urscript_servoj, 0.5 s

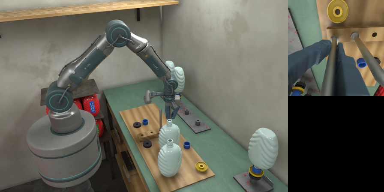R joints 8 43 101 11 35 -87, 596 -47 115, 3 11 -99, -94 33 0, 13. Torso joints 249. Base. Camera 103 -1009 867, 29 82 -49, 93 -36 -5
servoj([0.1323, 0.7546, 1.7595, 0.1944, 0.6140, -1.5215])
rq_move(219)
set_torso([0.249])
set_base([0.000, 0.000, 0.0000])

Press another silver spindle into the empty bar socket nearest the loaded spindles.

servoj([0.1033, 0.6688, 1.6680, 0.1687, 0.7779, -1.4895])
rq_move(254)
set_base([0.000, 0.000, 0.0001])
